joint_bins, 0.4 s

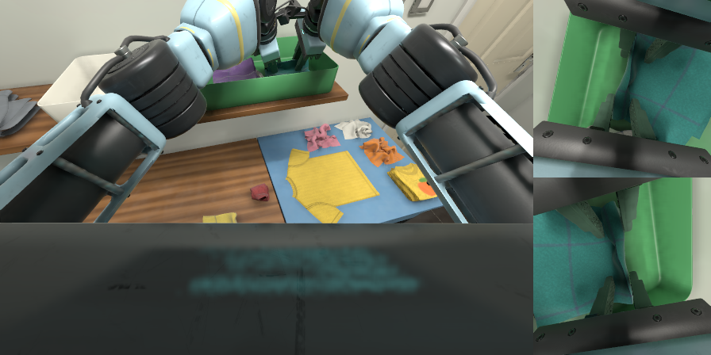R joints 104 -5 -62 12 67 -72 -90, 723 -99 1183, 46 18 -87, 84 22 49, 26. L joints 103 -13 -69 17 68 -66 -50, 708 -20 1182, 54 -21 -81, -84 -23 -50, 26. Torso joints 519. Base. Head 0 54. Camera 81 0 1433, 58 0 -81, 0 -100 0

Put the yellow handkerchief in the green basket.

115 167 119 214 124 135 170 66 126 153 116 186 110 130 160 68 128 128 128 128 128 128
